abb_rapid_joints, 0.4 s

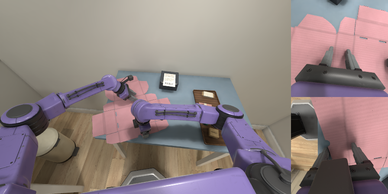R joints 57 29 100 116 -81 -118 24, 373 -33 14, 5 0 -100, 99 15 5, 76. L joints 79 24 80 72 -55 -53 148, 589 -5 21, 9 -57 -81, -99 -15 -1, 40. Torso joints 725. Base. Head -8 53. Camera 119 -11 633, 60 -8 -80, -14 -99 0
T_ROB_R: MoveAbsJ [57.3,29.0,100.0,115.8,-81.4,-117.7,23.5], vmax, fine, tool0;
T_ROB_R: g_MoveTo 76.2;
T_ROB_L: MoveAbsJ [79.4,24.0,80.2,71.6,-55.3,-52.9,147.9], vmax, fine, tool0;
T_ROB_L: g_MoveTo 39.7;
Set_torso [725.4];
Set_base [0.0,0.0,0.0];
Set_head [-8.0,53.0];

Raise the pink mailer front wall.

T_ROB_R: MoveAbsJ [61.9,28.9,101.4,117.2,-76.6,-120.4,26.1], vmax, fine, tool0;
T_ROB_R: g_MoveTo 75.0;
T_ROB_L: MoveAbsJ [78.7,23.3,79.8,70.5,-55.4,-52.9,147.5], vmax, fine, tool0;
T_ROB_L: g_MoveTo 39.9;
